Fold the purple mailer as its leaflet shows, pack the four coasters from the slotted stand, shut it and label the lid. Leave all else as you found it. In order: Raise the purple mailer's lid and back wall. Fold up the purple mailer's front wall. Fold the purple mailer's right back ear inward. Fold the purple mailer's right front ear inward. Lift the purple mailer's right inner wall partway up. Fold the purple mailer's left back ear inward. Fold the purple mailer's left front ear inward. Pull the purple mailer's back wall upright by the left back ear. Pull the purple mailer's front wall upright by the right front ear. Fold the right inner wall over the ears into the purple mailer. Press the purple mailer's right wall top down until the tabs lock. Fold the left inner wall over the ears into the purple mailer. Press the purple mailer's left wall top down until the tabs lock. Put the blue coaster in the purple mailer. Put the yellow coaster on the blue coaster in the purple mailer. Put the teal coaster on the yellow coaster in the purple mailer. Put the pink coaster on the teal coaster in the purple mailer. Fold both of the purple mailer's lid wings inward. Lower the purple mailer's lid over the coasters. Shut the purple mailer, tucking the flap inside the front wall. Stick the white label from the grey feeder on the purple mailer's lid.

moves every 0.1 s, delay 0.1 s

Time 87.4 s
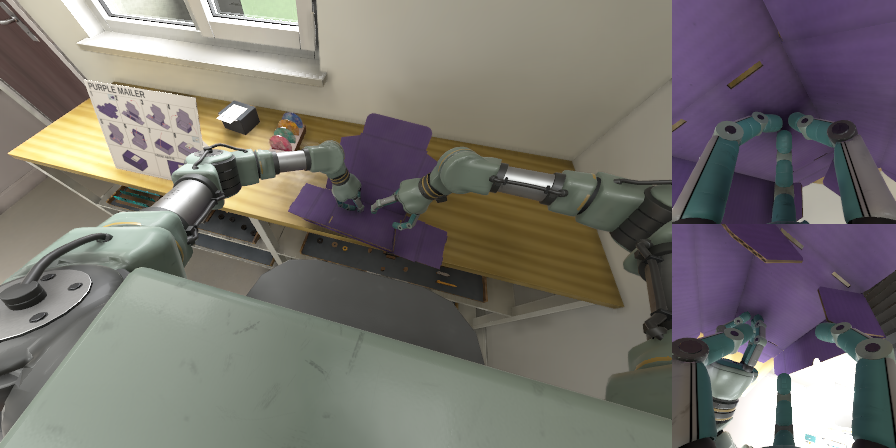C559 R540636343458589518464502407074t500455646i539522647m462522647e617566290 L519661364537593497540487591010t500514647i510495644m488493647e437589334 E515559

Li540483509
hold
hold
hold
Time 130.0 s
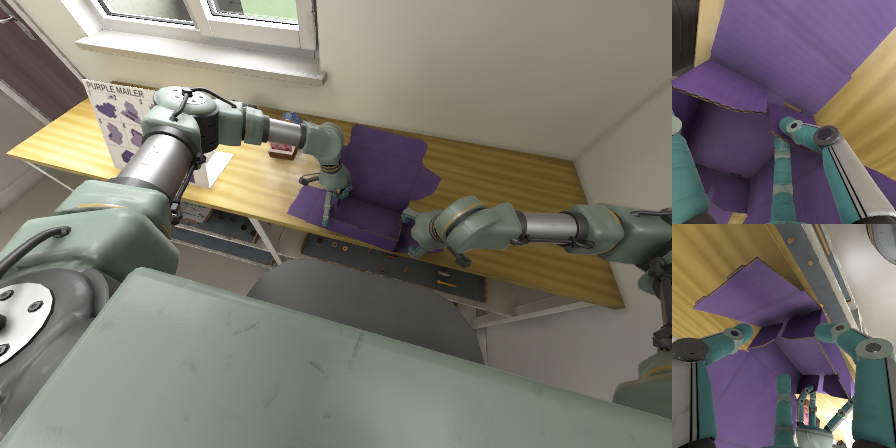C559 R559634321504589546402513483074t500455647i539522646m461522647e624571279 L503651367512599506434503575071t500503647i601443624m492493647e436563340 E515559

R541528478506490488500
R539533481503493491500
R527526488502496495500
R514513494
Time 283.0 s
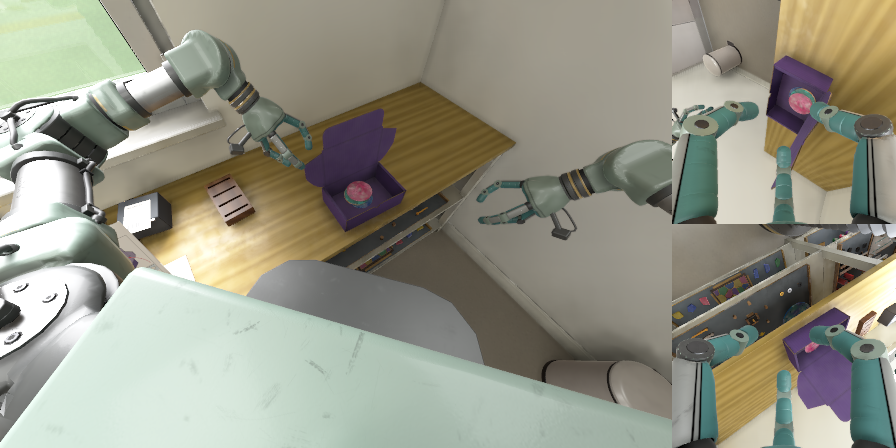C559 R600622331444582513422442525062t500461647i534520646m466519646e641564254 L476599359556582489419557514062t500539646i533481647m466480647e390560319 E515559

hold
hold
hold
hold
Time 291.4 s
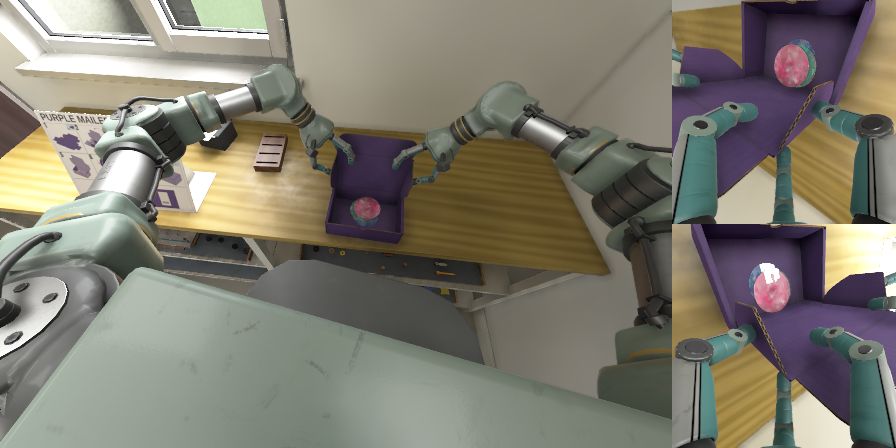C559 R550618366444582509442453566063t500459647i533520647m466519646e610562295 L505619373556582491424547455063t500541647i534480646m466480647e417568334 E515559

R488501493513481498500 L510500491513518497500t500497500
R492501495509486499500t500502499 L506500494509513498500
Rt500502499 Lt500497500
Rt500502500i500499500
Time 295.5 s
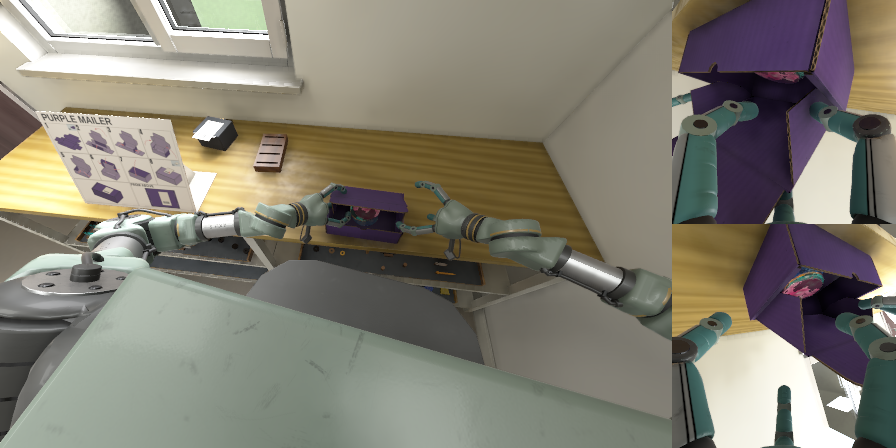C559 R557626337455560566419441497118t500433647i558533646m442534646e637578254 L504638350567549555428562532062t500539647i534480646m466480647e396603302 E515559

R483463486490490483500
R483464489490490483500
R482467494490490483500e485450547
R480470499490490483500e478451550
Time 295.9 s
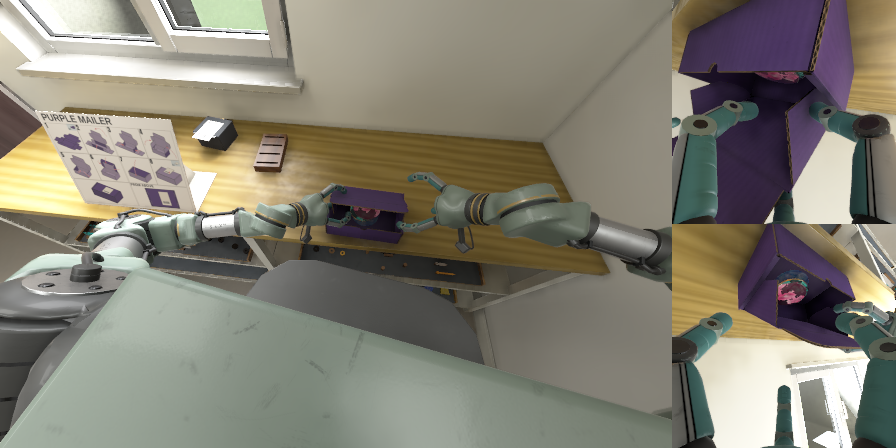C559 R552613333461575554410458493118t500433647i558534646m442534646e634563268 L504638350567549555428562532062t500539647i534480646m466480647e397604302 E515559

R479475506490490482500
R478480511490490482500
R476485517491490483500
R475489522491490483500
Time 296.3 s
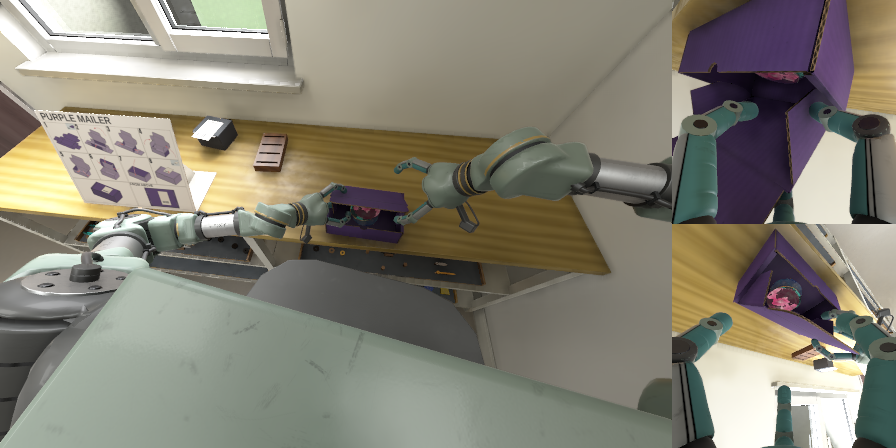C559 R545605335473587540404477486118t500433647i558534646m442534646e623547285 L504638350567549555428562532062t500538647i534480646m466480647e397603302 E515559

R474494526491490483500 Lt500500499
R473499529490490483500
R472502530490490483500 Lt500501499
R472503531491491483500
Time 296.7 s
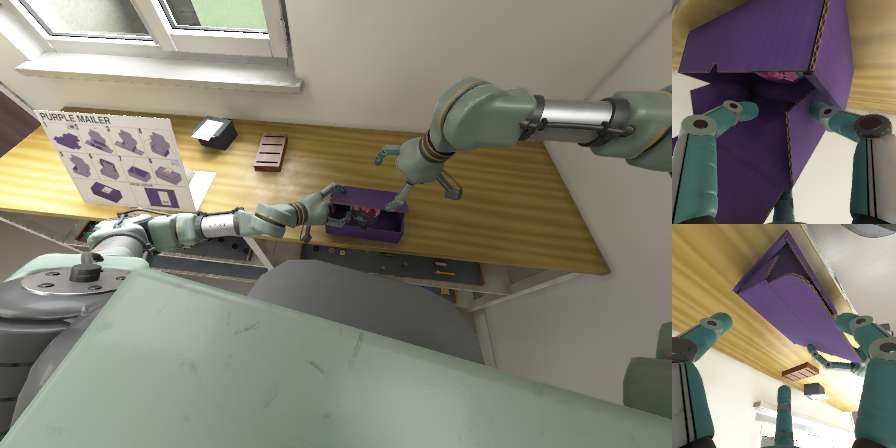C559 R536604344487595527403494475118t500433647i558534646m442534646e604538300 L504638350567549555428562532062t500539646i534480646m466480647e397603302 E515559

R469504535493492486500
R468506535495494489500 Lt500500501m502502499
R476510520498496493500 Lt500498501i497502500m504503499
R487514501 Lt500495500i492504499m508505498
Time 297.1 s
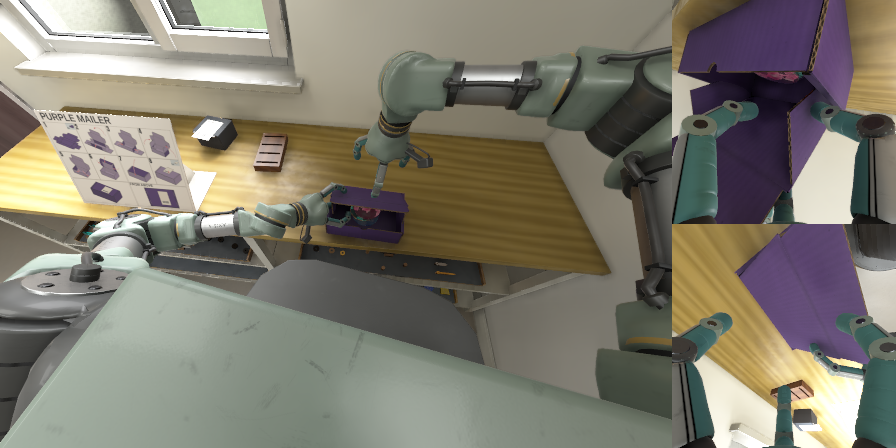C559 R526606355501598518406507466118t500433647i558534646m442534646e583537310 L505638350567549555428562532062t500540646i534480646m466480647e397603302 E515559

R496516487503499499500
R499515483503500500500 Li496502499m506505499
R500510487503500500500 Lt500498500i501500500m505504499
Lt500499500m504503500
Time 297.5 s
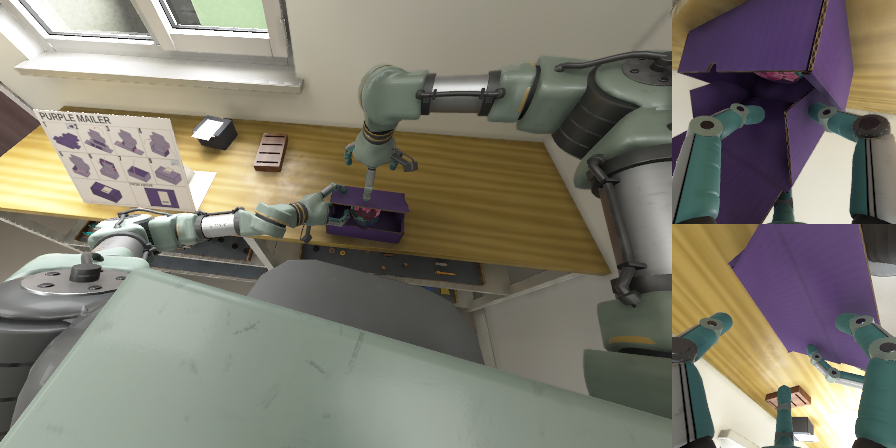C559 R524612353503598520407510465118t500433647i558534646m442534646e583539310 L505638350567549555428562532055t500538646i527484645m467481646e397603302 E515559

R499501497 Lt500499500i503499501m503501500
Lt500499500i503499501
Lm502501500
Lt500500499i502499500
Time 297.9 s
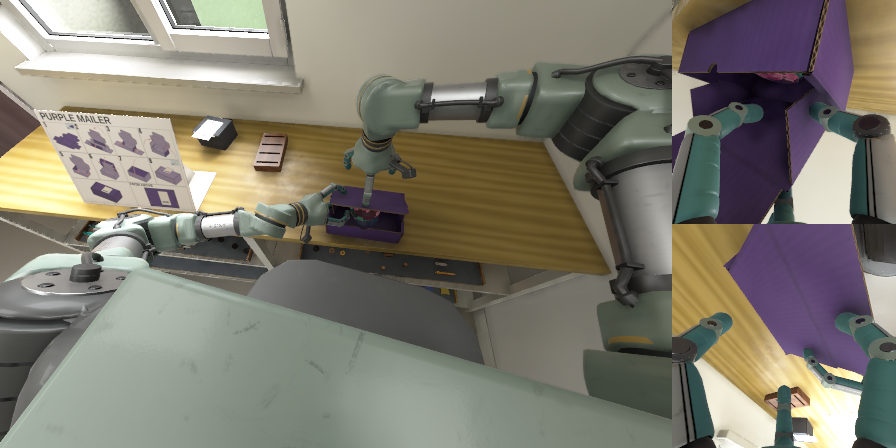C559 R523613352504598521407511466117t500433647i558533646m442534646e583540310 L505638350567549555429562532058t500538647i530483646m467480647e397603302 E515559

Ri501501500
R502499499 Li501499500
Lt500499500m501502499
R503499499
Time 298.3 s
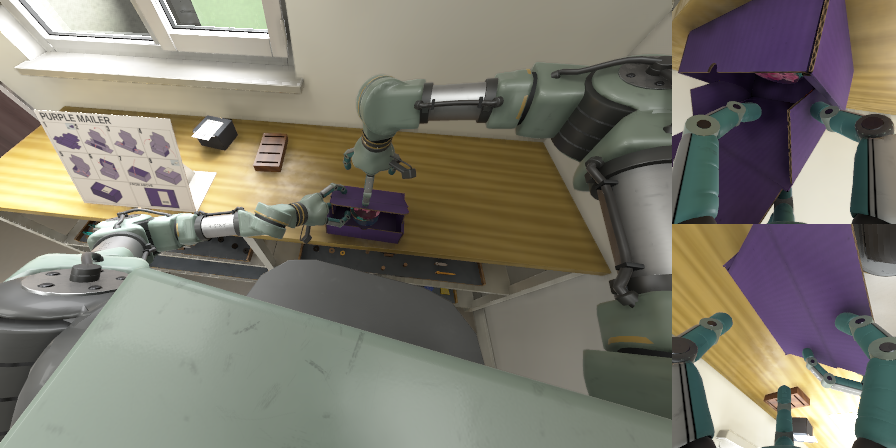C559 R523613352503598521407510466117t500433647i558533647m442534646e584540310 L505638350567549555429562532060t500540646i532482646m467480647e397603302 E515559

hold
Lm501501500
hold
Ri502500500
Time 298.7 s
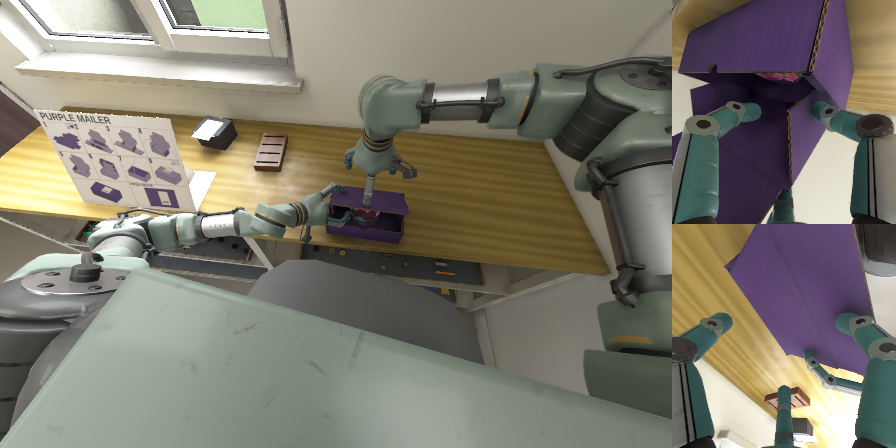C559 R524613352503598521407510466118t500433647i558534647m442534646e584540310 L505638350567549555428562532060t500540646i532482646m467481647e397603302 E515559

R500499498 L495495499499500501500t500493499i494503498m508505498
R500500497501500500500 L484488500496500501500t500485497i484509495m518511495
R500501496 L473483501494500501500t500477493i475514489m527516489
R500502495502500500500 L465482501494500501500t500480493i478513490m525515488
R500502495i500501500 L464484503494500501500t500483494i482510492m523514488
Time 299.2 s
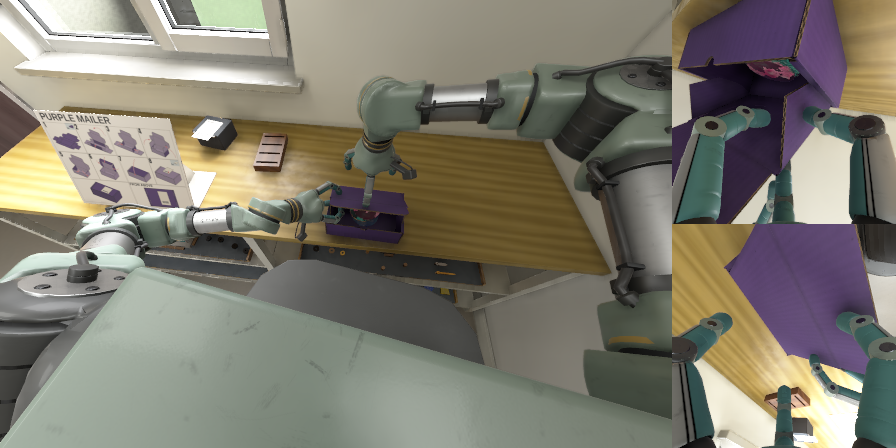C559 R523613351503598521407511466118t500433647i559534647m442534646e584540310 L499634350567552553428563529021t500522642i513493639m483489642e390595302 E515559

R500502495502500499500i499500500 L466484505492500501500t500489497i489507496m516510492
R500502495 L472481509489500502500t500490498i490506496m512508495
R500502495502500500500 L478477513486500503500t500490497i487507493m512508494
R501505494502500500500 L491479517488504504500t500488495i481507489m512508493
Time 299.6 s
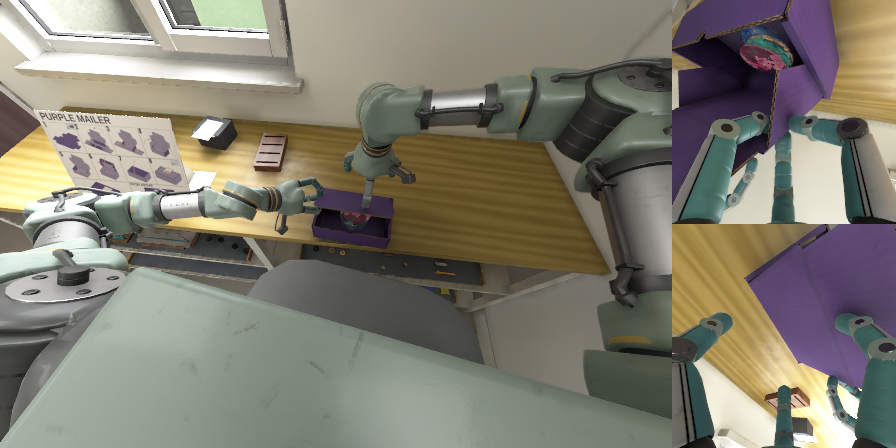C559 R523614350504597523407512466116t500433647i555533647m442534646e584540310 L488630352566559547426564522005t500514641i510497640m494495640e383581303 E515559

R501510491503500500500i504500500 L508488519494511506500t500486494i478508487m512509492
R500514488i505501499 L521497519501517507500t500486494i476508486m512509492
R499517486503500499500i507501499 L524501517506520508500t500486493i474508483m512510491e525488531
R498518486504500499500i508504499 L523502515507521508500i476507485e525488529
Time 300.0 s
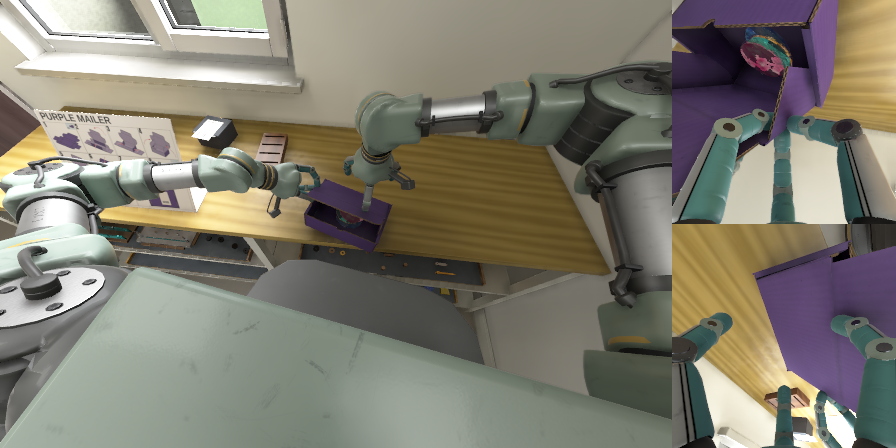C559 R523617348504597525407513466114t500433647i553529647m442534646e585542310 L489627359566566535425560528003t500511642i511498642m496495641e388575312 E515559

R498519486504500499500i509506499 L521503513507521509500t501489494i476506485m512510491
R498521486504500500500i511509499 L522504513506521509500t501489494i476505485
R499522486504500500500i513511498 L522504512506521510500i480507488m513510490
R499522487505500500500i517514497 L523505512505521511500
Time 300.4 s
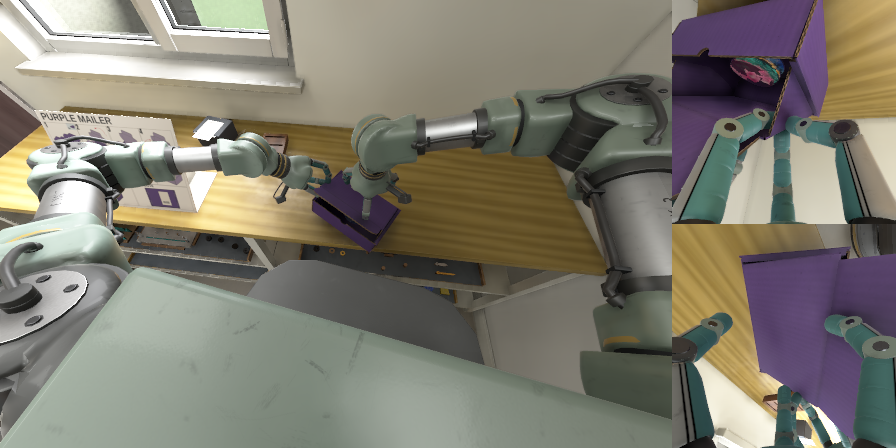C559 R523623345505595530407515467110t500433647i549525648m442534646e585546310 L496629364568569525431549553003t500510642i512498643m495494641e396572320 E515559

R499523487504500499500i519516496 L523505512504521511500t500490495m513510491
R498525487504500499500i523518496 L522506513504520512500t500491495
R497526488503500500500i525521495 L522506513503520512500
R497527488503500500500i527523493 L522507512503520513500i478505487
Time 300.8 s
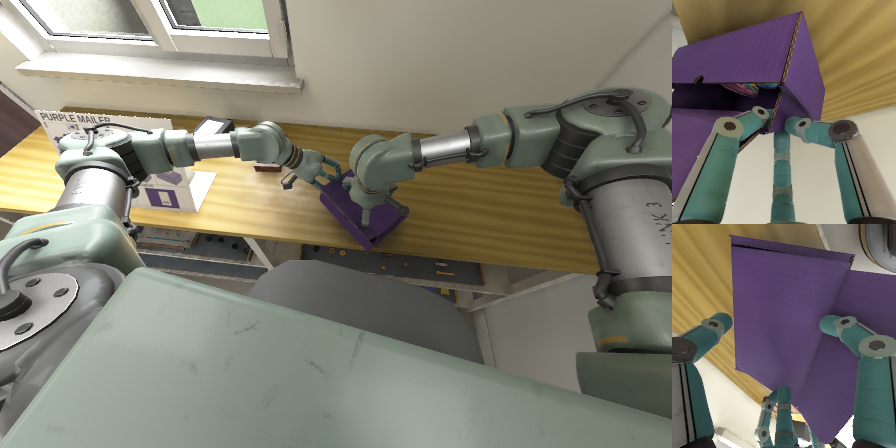C559 R523629343506594534407518467108t500433647i548521648m442534646e584550310 L502631368566574516443535574006t500509642i515499644m493493642e405571327 E515559

R497527488503501501500i529526492 L523507512503520513500
R497523489i531528491 L523508512503519514500i474505486m518513488
R497518490i533531489 L523509511503519515500i471505484m521514486
Ri536534488 L523509511503519516500i470505484
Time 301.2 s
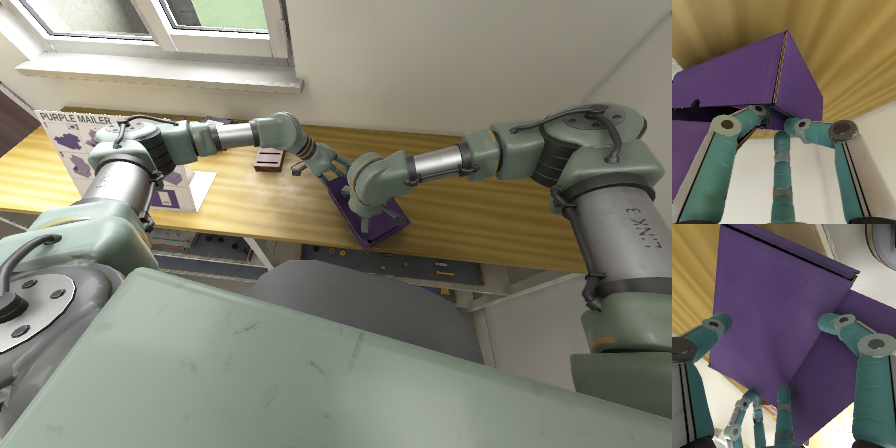C559 R523634342507593537407520468107t500433647i548518647m442534646e584553311 L509634373562578507461523589010t500508641i518499644m490492642e416573332 E515559

Ri537537486 L523510511503519516500i469506483m522513486
Ri538538485 L523510511503519516500
Ri539539484 L523511511504519517500m523512488
R494511490i538540483m501505501 L522511511505520518500
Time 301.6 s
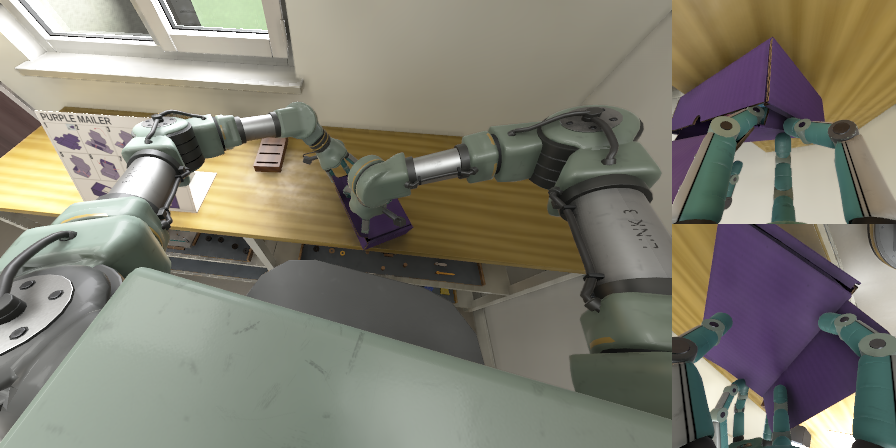C559 R523634342507593537407520468109t500433647i551520647m440527646e584554310 L515636377555583499482513598011t500508641i518495645m488492641e429574337 E515559

Ri536540482m502510501 L522512511507520518500t500491495i471512482m522514489
Ri535540481m502513500 L524513514507518518500
Ri529535481m502515499 L529516518507515518500
Ri502508497m505522500 L529519514505510516500t500495497i471515483m521513492
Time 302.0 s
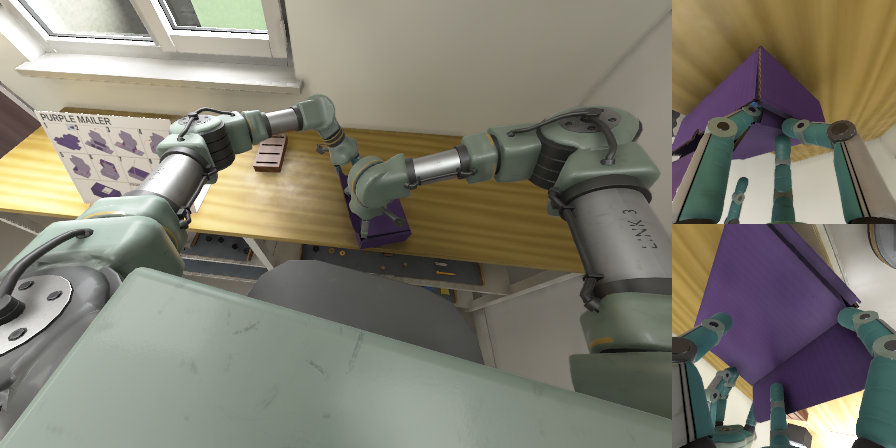C559 R523636342507593537406519470137t500433647i580554636m436515646e584555311 L521640382546589493507504600010t500505640i518490646m488494640e445575339 E515559

R495505492499497500500i482483511m507529501 L523522502504505513500t500501501i477514488m516507496
Ri479479512m507535500 L515526491t500506503i483513491m512501500
Ri483482508m504534498 L508529485t500505503i489514493m509496501
R493501494i491490503m500534497 L506522486t500502502i492517494m511496498
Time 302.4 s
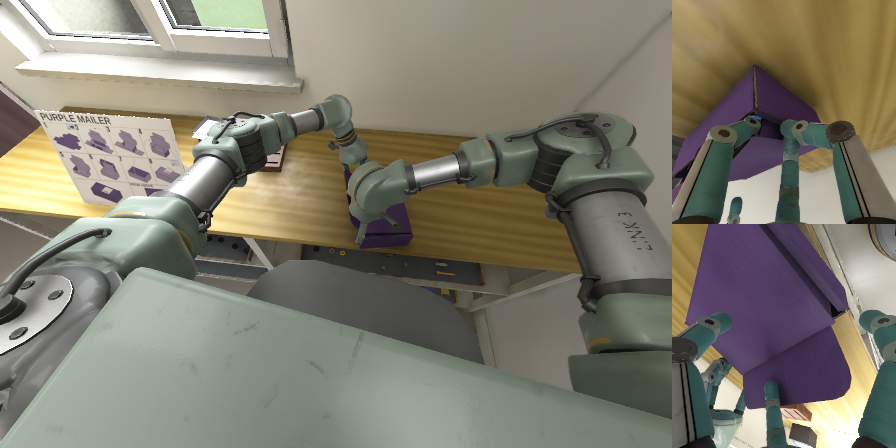C559 R523637340507592538406519472118t500433647i564541645m444518647e583555310 L525647383540591491517502598009t500507641i506482643m489504641e454577338 E515559

Rm496534496 L505517489t500498500i494519495m512496498
Rm495535495 Lt500497499i494519494m514496497
Ri498498501m493537494 Lt500500501i498516497m511493500
Rm492538493 Lt500504502i504513500m506490503
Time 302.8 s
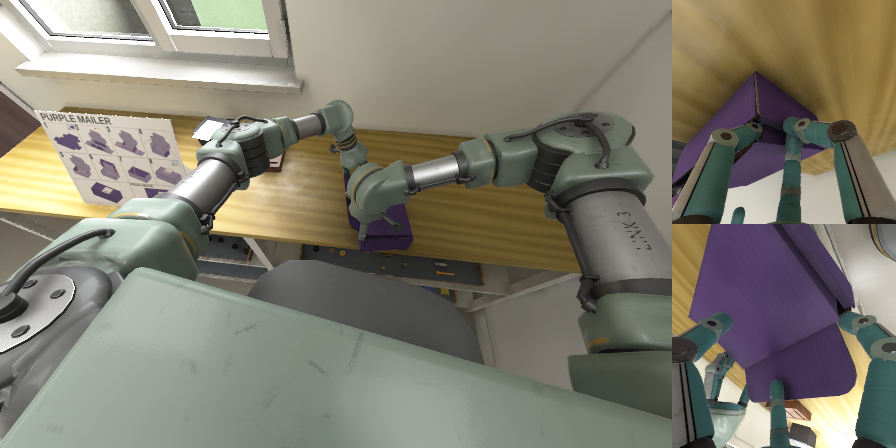C559 R523637341507592539406519472113t500433647i560535646m446521647e583555310 L526648383540591491519502598010t500508642i503483642m488506640e455578338 E515559

Ri498497501m491540492 Lt500505502i505513501m504489503
R500498493i497497501m490541492 L506514491502494507500t500504502
R510491489m489542491 L504511492501495506500i504513501m505490504
R522488486i497496501m489542489 L503507493501496504500t500500501i503514500m507491503
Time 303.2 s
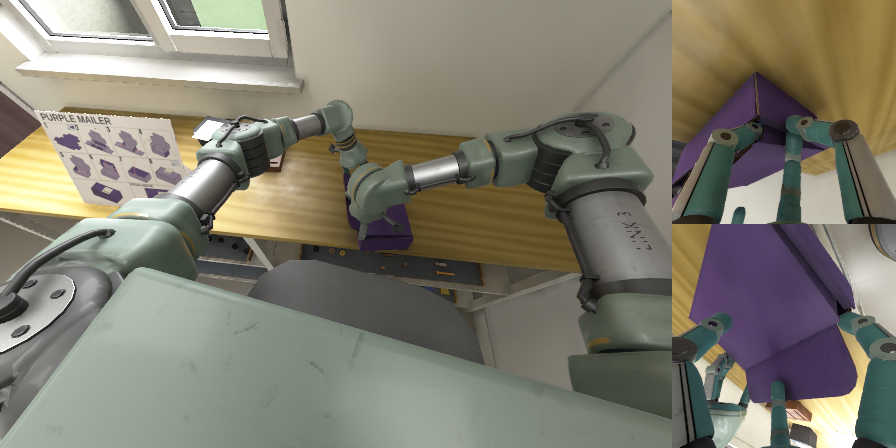C559 R524636340507592538406519472116t500433647i559536646m443526647e585554310 L525648383540591491519502598013t500512644i503483642m488506640e455578338 E515559

R532490485m492536489 L502503495502497503500t500498499i502514499m508491502
R539496487i500499500m497525490 L501500497502498503500t500497499i501515499m508491502
R544502490i501501500m502511496e542505479 L499497498501499502500t500496498i499515498m509492500
R547507494m507482507e545511475 L498496499t500495498i497516497m510493499
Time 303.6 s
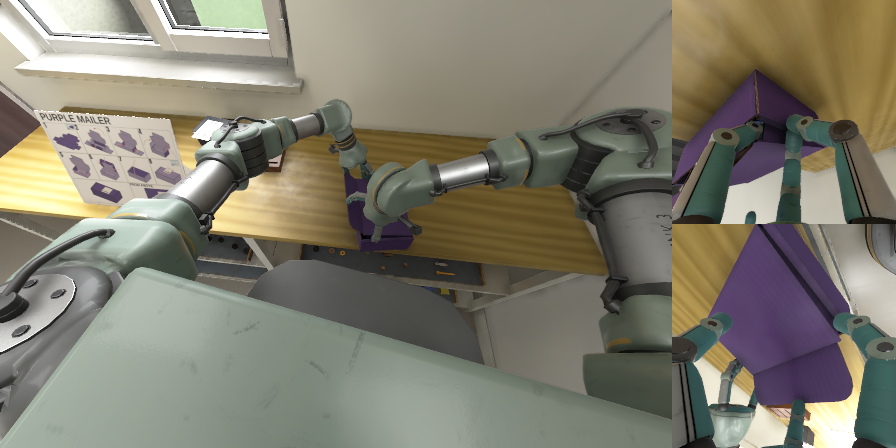C559 R535633336506593537407519469133t500433647i557532647m434563638e598552304 L525648383541591490520502598011t500512644i504483643m490507641e455578338 E515559

R547512496m509476509e541515474 L498497500501499501500t500494497i496517495m511494498
R539515498i501501499m507477507e533514477 L499498500t500493497i495517494m512495497e504496501
R524517499m504487503 Lt500495498i496517495m511494498
R511518500m501492501 Lt500497499i498516497m509493500
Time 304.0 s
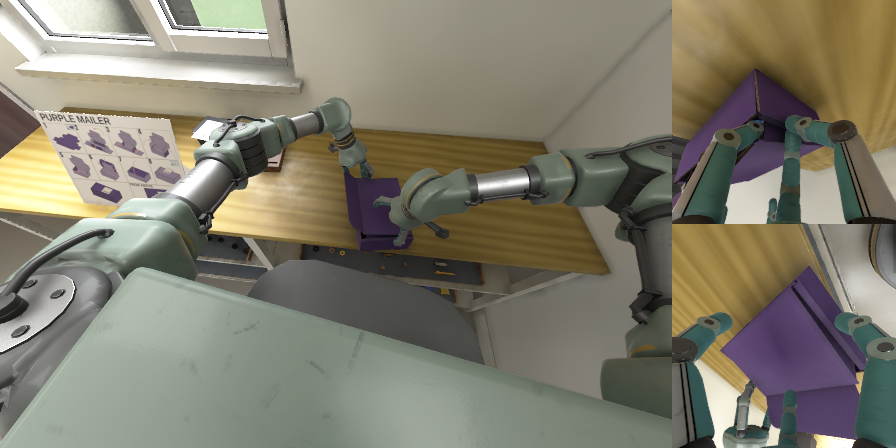C559 R549638335506593537407518468120t500433647i558533647m442540646e609557297 L525647383541591489520503598009t500510644i503484644m490506641e453577338 E515559

R503519501 Lt500498499i500515498m508493500
R501516502 Lt500498500i501514499m506492501
R500510504 Lt500499500i502513499m505491501
R499504506 L499499499t500503502i507505502m495492504
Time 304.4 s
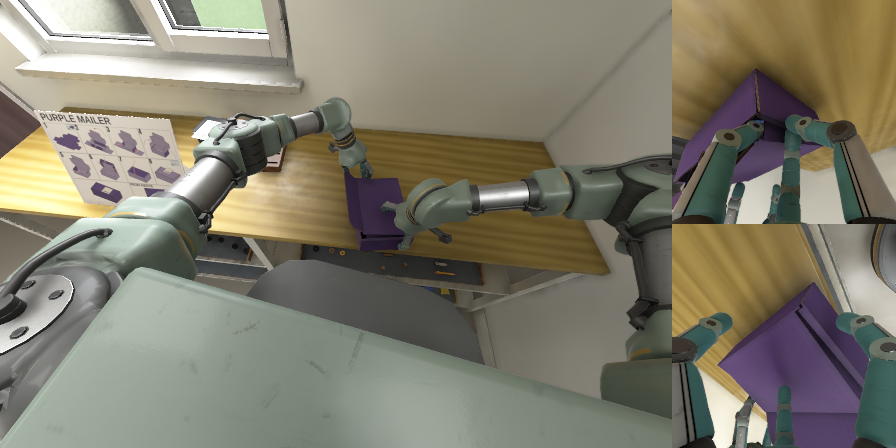C559 R552644336506593537407519468118t500433647i558534646m442534647e609561296 L525647383541591490519503598010t500511645i503483645m490506642e454577338 E515559

R499501506 Li508506502m495492504
R499499506 Li509508502m495492504
Li510510502m495490504
Li511511502m495488505
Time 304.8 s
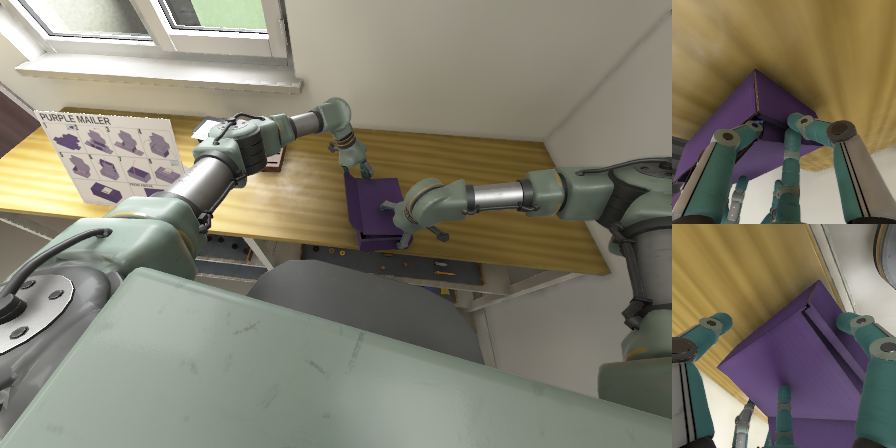C559 R551645338506593537407519468119t500433647i559534646m442534647e609562296 L525647383541591490519502598013t500514647i505482645m489505643e453577338 E515559

Li512513503m494487506
Ri498499501 Li512514502m494485506
Li513515502m493483506
Ri497499501 Li513517502m493481506
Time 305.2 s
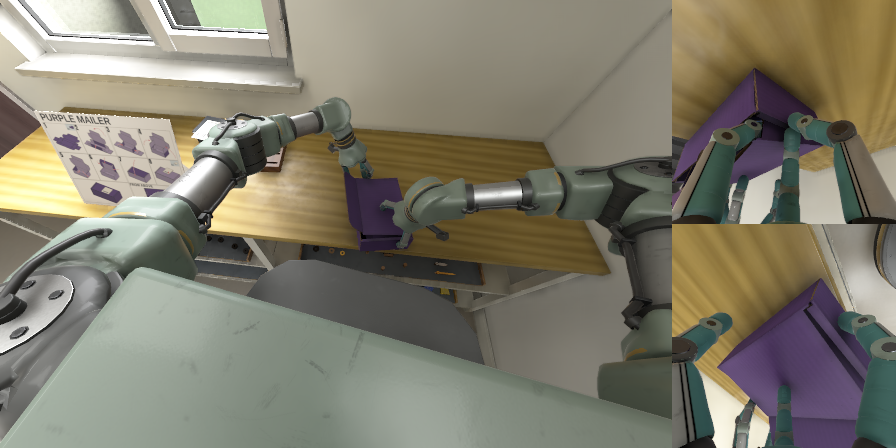C559 R551645338506593537407519468119t500433647i560534646m442534647e608562297 L525647383541590490519502598014t500514647i506482646m489504643e453577338 E515559

R499499499 Li514518502m492480507
R498499500 Li514520502m491478507
Ri496499501 Li515521501m491476507
Li515522501m490475507
Li516524500m490473507
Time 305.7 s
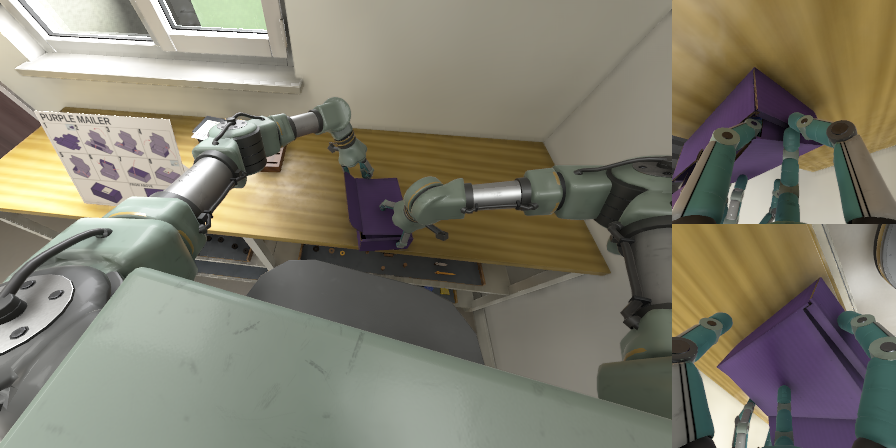C559 R551645339506593537407519468119t500433647i560534647m442534647e608562297 L525646383542590490518503598014t500514647i507482646m489503644e453577338 E515559

Li516525500m489471507
Ri495499501 Li517526499m489470507
Li517528499m488468507
Li518530498m487466507
R501499502i495499500 L497500498501500502500i518531498m487464507
R506499506i494499500 L491500496501495502500i518532497m486463507
R511499510 L485501494501489502500m486461507
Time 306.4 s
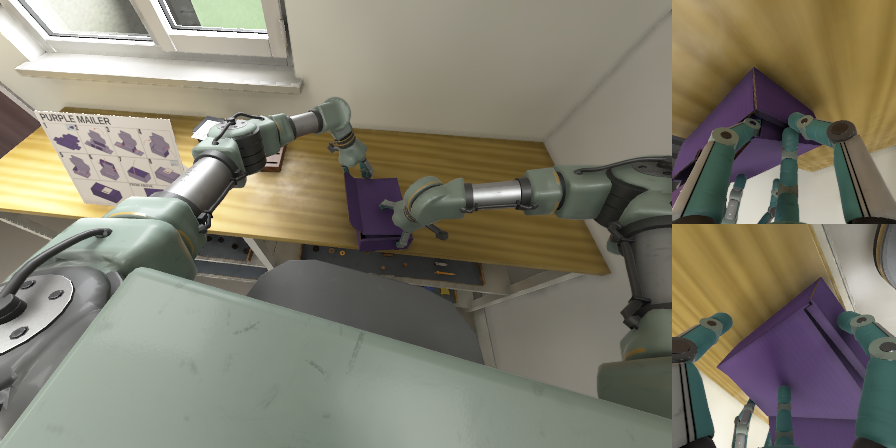C559 R551645339506593537407519468120t500433647i560535646m442534647e608562297 L524646383542590491516503599014t500514647i508481647m490502644e452577338 E515559

R515498513i493498501 L480501492501485502500i517533497m485459506
R517498515i492495502 L480501491501483502500i516534497m485458506
R518498517i491494502 L481501489501483502500i515535496m484457505
R517499518i490492503 L482501488501483502500i514535496m484456505
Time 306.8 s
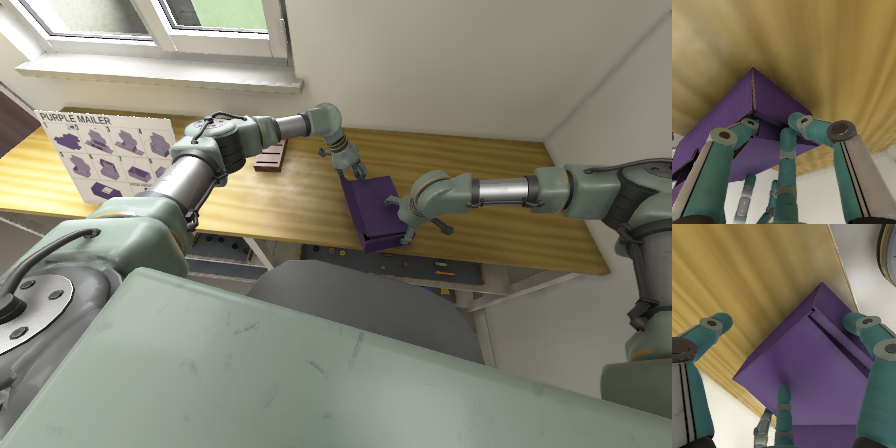C559 R556645343506593536407518468122t500433647i561538645m442534647e611561295 L519646382543590499498503600015t500514647i509479647m490499645e443576338 E515559

R516499519 L483501487501483502500i514536496m484455504
R516499520i488491503 L484501486500483502500i513537496m483454504
R515498521i487491503 L484501485500483502500m483453504
R514498522i486491503 L485501484500484502500i513538495m483452503
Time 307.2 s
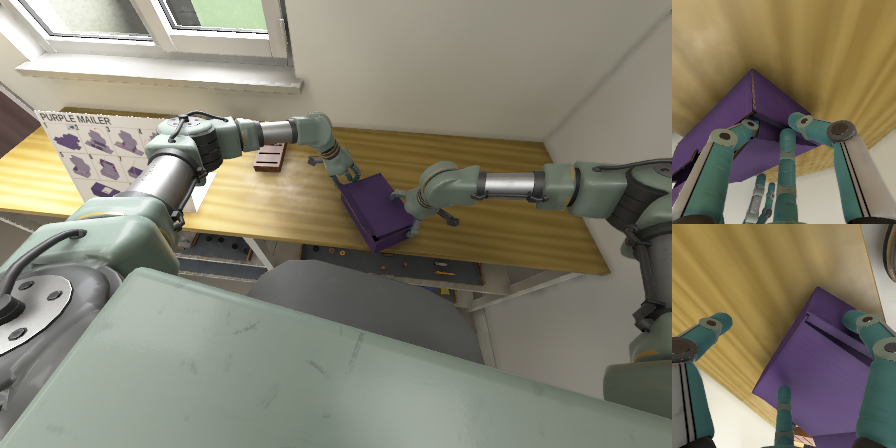C559 R562645350506593536407518468121t500433647i563536646m442534647e612561294 L512646379542590510472502596016t500514647i508478647m488498645e430574337 E515559

R512498523i485491503 L486501483500484502500i512538495m483451503e485493498
R511499523i484492502 L488501482499484502500e489493499
R510499523i484493502 L489501482499484502500i512539494m483450503
R509499524i484494502 L490501481499484502500
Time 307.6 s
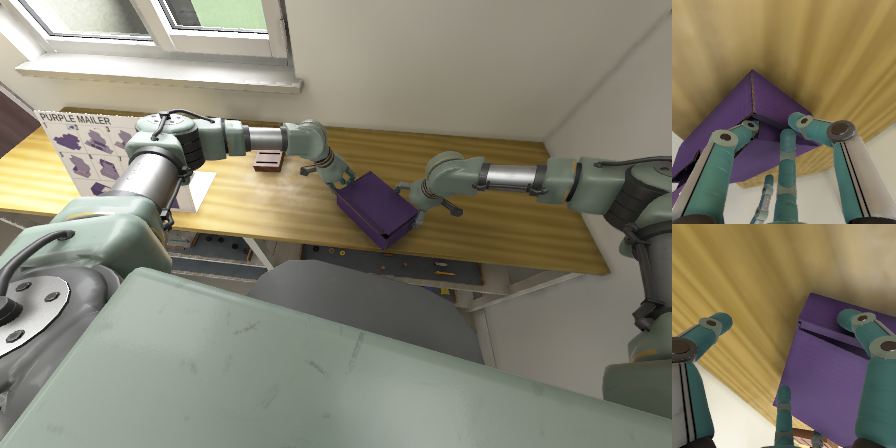C559 R566645357506593536407519468119t500433647i560532646m442534647e611561295 L508646375538590519451502587017t500514647i507477647m488498645e423572336 E515559

R507498525 L491501481499484502500i511540494m482449503
R506498525i485496502 L492501480499484502500i511540494
R505498525i485497501 L494501480499484502500i510540493m481449503
R504498526i486498501 L495501479499484502500
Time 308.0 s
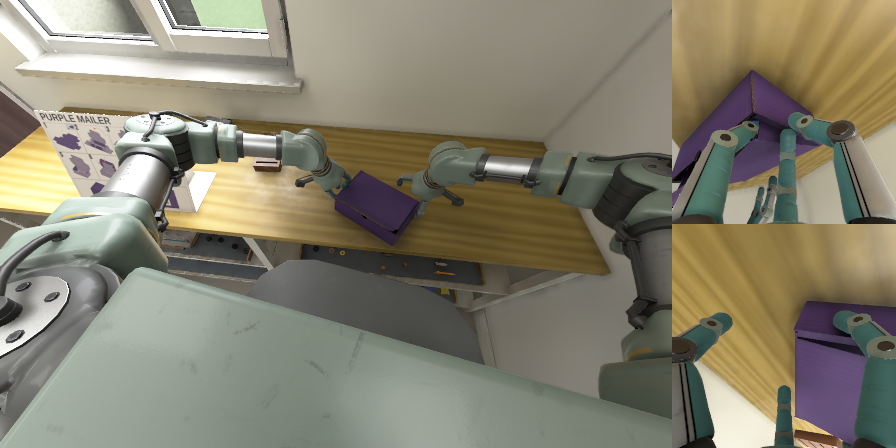C559 R568645366506593536407519468117t500433647i557530647m442534647e608561297 L504646370533590528433502574017t500514647i506477647m487498646e420572334 E515559

R502498526i487499501 L496501479498484502500i510541492m481449502
R500498526i488500501 L497501478498484502500m480448502
R499498526 L499501478498484502500i509541492
R497498526i489501501 L500501478498485502500m480448502
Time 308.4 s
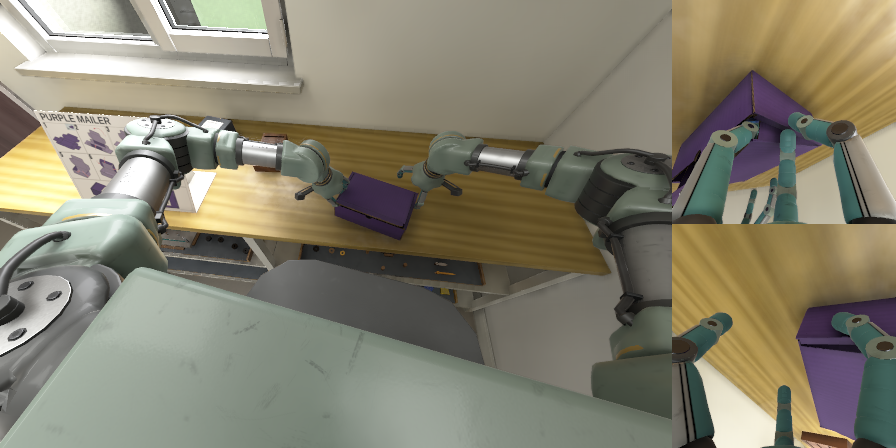C559 R569645374506593536407519468116t500433647i556530647m442534647e603563300 L502646364526590535418502557018t500514647i506477646m487498646e420573334 E515559

R496498526i490502501 L502501479498485501500i509541491
R495498524 L502501480498486501500m479448502
R495498517i491503501 L503501484498490501500i508542491
R496498509i491504501
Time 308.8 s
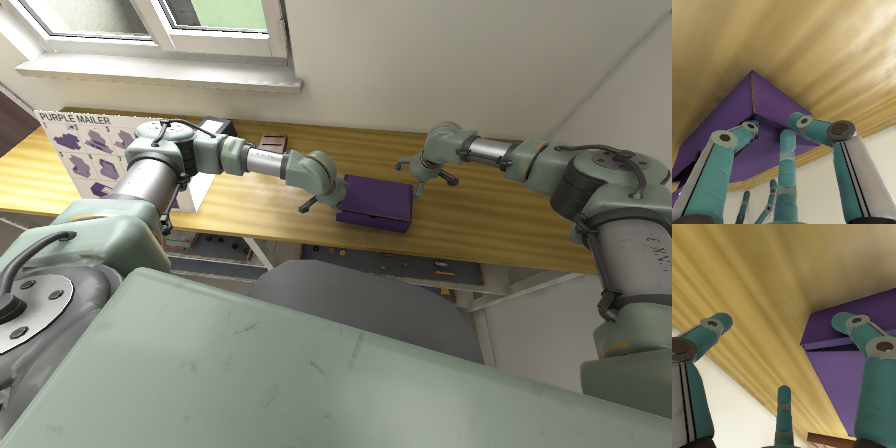C559 R569645383507593537408519467116t500433647i556530647m442534647e597565303 L502646360519590539408502539018t500514647i506477646m487498646e423575334 E515559

Lm478447502
Ri492505500 Li507542491
Li507542490
R497496499i493505500
R497482496i493506500 L500500495i506542490m478447502
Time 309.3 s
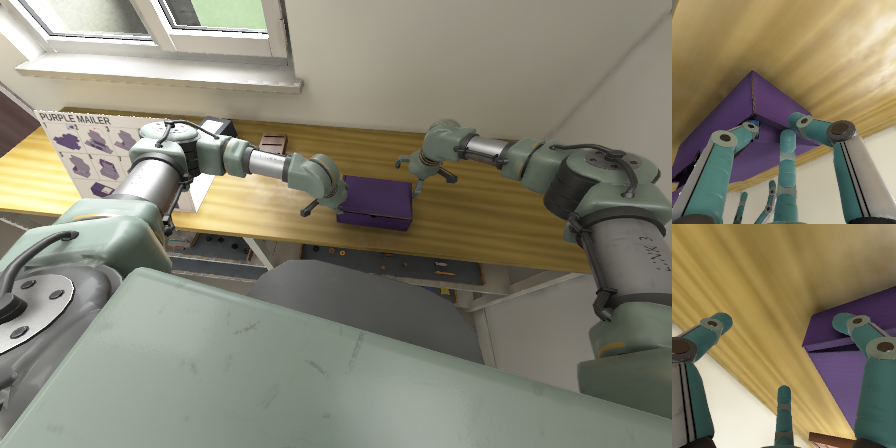C559 R569645383507593537408520467116t500433647i556531647m442534647e597565303 L502646359518590540407502537018t500514647i505477646m487498646e424575335 E515559

R496467492500501501500i494506500 L498499495
R486460486496501502500i495506500e503471502
R473464480491501502500i496506500 Li506543489m478447501
R460473476488501502500i503500500 Li506543489
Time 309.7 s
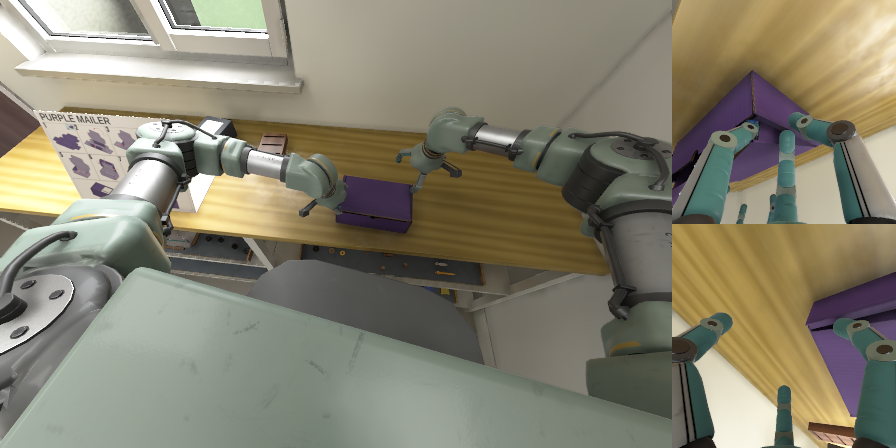C559 R565634380505594534407517467116t500433647i551537647m442534647e599557303 L502646359518590540407502538020t500514647i505475646m486495647e423575334 E515559

R450480475487500502500i506497500 Li506544489m479448500
R445483474487500502500i506497500 Li505545489
R443484474486499502500i504498499
R443484474487500502500 Li505545488m480449500
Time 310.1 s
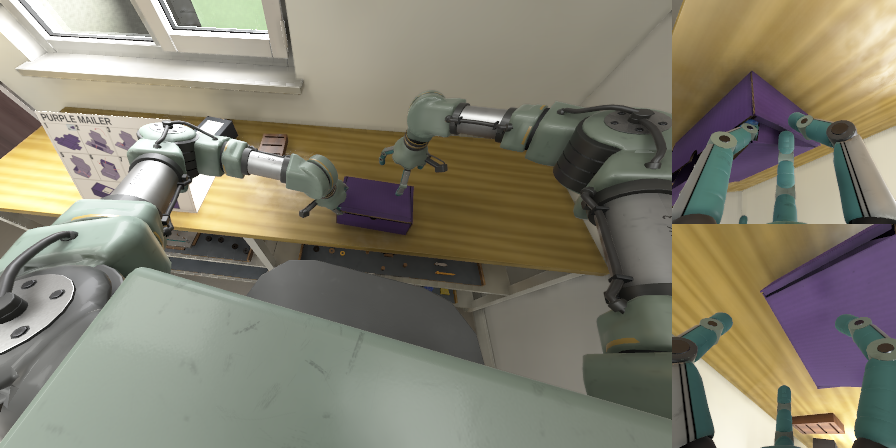C559 R547629371503598519407510465118t500433647i557534647m442534647e589551308 L502646359518590540407502538020t500514647i505475646m485495647e423576334 E515559

R446486474487500502500 Li504545488
R462494477490500502500 Lm481449501
R480503480 L501499497
R494510483496500501500 L501497494i503546487m481450501
